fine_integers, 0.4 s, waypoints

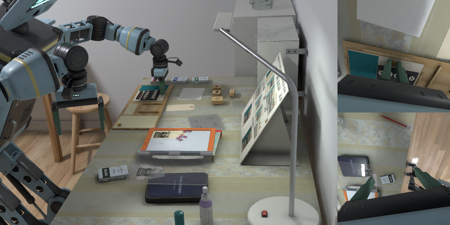R 438 -337 253, -2 -2 -100, -94 -35 2, 110. L 490 539 23, -1 0 -100, 1 -100 0, 14. Base. Camera 936 -1486 808, -19 90 -40, 98 17 -7
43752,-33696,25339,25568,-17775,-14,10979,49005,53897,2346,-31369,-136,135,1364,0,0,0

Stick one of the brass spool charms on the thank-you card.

43771,-33682,25361,25567,-17777,-15,11000,49009,53889,2356,-31368,-273,136,2864,6,-3,1
